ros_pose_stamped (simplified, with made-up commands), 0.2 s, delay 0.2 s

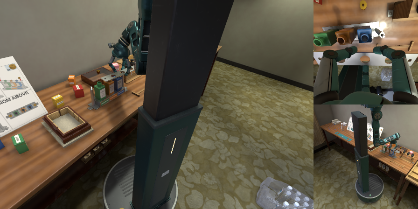R 356 -17 173, 1 0 -100, -21 -98 -1, 52, tips 0 -33 152, 26 15 151, -35 20 153. Base. Camera -463 367 634, 61 -51 -61, -57 -82 12
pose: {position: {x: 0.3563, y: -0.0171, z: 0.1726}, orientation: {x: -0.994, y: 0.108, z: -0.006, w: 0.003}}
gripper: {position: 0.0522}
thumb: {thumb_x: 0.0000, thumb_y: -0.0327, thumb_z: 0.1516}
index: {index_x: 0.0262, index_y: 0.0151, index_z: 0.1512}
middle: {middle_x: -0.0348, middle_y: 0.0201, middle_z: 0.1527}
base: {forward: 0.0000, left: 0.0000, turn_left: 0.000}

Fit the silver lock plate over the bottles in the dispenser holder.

pose: {position: {x: 0.3750, y: 0.0598, z: 0.1607}, orientation: {x: -0.998, y: 0.056, z: -0.003, w: 0.004}}
gripper: {position: 0.0373}
thumb: {thumb_x: 0.0000, thumb_y: -0.0290, thumb_z: 0.1505}
index: {index_x: 0.0194, index_y: 0.0113, index_z: 0.1492}
middle: {middle_x: -0.0220, middle_y: 0.0127, middle_z: 0.1493}
base: {forward: -0.0001, left: 0.0000, turn_left: 0.000}
